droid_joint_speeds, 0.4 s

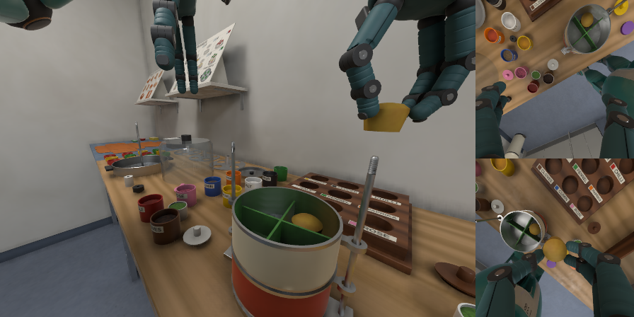R joints 115 25 -73 77 110 -94 119, 419 81 243, -4 3 -100, 75 -66 -5, 30, tips 0 -24 145, 12 25 147, -12 21 146. L joints 81 96 -37 127 -58 107 -66, 289 307 286, -1 1 -100, -57 -82 0, 126, tips 0 82 142, 12 -81 143, -12 -81 142. Torso joints 483. Base. Head 46 14. Camera 173 67 229, 68 70 -25, 72 -70 0

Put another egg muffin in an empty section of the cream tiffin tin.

[0.00, 0.00, 0.00, -0.01, 0.00, 0.00, -0.01, 0.79, 0.000, 0.000, 0.000, 0.000, 0.000, 0.000, 0.000, 0.000, 0.000, 0.00, -0.01, 0.00, 0.00, 0.00, 0.00, 0.00, 0.00, 0.000, 0.000, 0.000, 0.000, 0.000, 0.000, 0.000, 0.000, 0.000, 0.000, -0.091, 0.147, 0.008, 0.00, 0.00]
